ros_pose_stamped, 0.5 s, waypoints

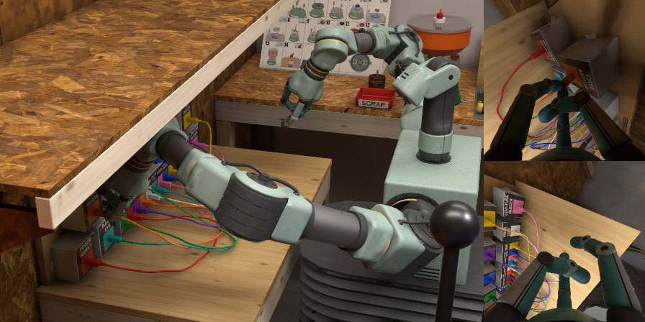R 413 -317 133, 49 -9 -87, -85 15 -50, 29, tips 0 28 102, 17 10 146, -17 10 146. L 628 262 135, 55 -14 -83, 84 11 54, 16, tips 0 -28 102, 7 -7 144, -7 -7 144. Base. Camera -34 1433 846, 28 -86 -42, -95 -30 -1
right_pose: {position: {x: 0.4129, y: -0.3167, z: 0.1332}, orientation: {x: -0.620, y: 0.741, z: -0.198, w: 0.166}}
right_gripper: {position: 0.0292}
right_thumb: {thumb_x: 0.0000, thumb_y: 0.0284, thumb_z: 0.1022}
right_index: {index_x: 0.0169, index_y: 0.0098, index_z: 0.1465}
right_middle: {middle_x: -0.0172, middle_y: 0.0099, middle_z: 0.1462}
left_pose: {position: {x: 0.6283, y: 0.2616, z: 0.1354}, orientation: {x: 0.653, y: 0.698, z: 0.142, w: 0.259}}
left_gripper: {position: 0.0165}
left_thumb: {thumb_x: 0.0000, thumb_y: -0.0284, thumb_z: 0.1022}
left_index: {index_x: 0.0073, index_y: -0.0071, index_z: 0.1444}
left_middle: {middle_x: -0.0071, middle_y: -0.0072, middle_z: 0.1445}
base: {forward: 0.0000, left: 0.0000, turn_left: 0.000}

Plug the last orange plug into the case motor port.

right_pose: {position: {x: 0.4124, y: -0.3162, z: 0.1338}, orientation: {x: -0.620, y: 0.741, z: -0.198, w: 0.167}}
right_gripper: {position: 0.0302}
right_thumb: {thumb_x: 0.0000, thumb_y: 0.0281, thumb_z: 0.1006}
right_index: {index_x: 0.0175, index_y: 0.0097, index_z: 0.1458}
right_middle: {middle_x: -0.0179, middle_y: 0.0096, middle_z: 0.1458}
left_pose: {position: {x: 0.6249, y: 0.2618, z: 0.1345}, orientation: {x: 0.651, y: 0.697, z: 0.145, w: 0.263}}
left_gripper: {position: 0.0000}
left_thumb: {thumb_x: 0.0000, thumb_y: -0.0284, thumb_z: 0.1015}
left_index: {index_x: -0.0041, index_y: 0.0001, index_z: 0.1369}
left_middle: {middle_x: 0.0016, middle_y: -0.0038, middle_z: 0.1399}
base: {forward: 0.0002, left: 0.0000, turn_left: 0.001}
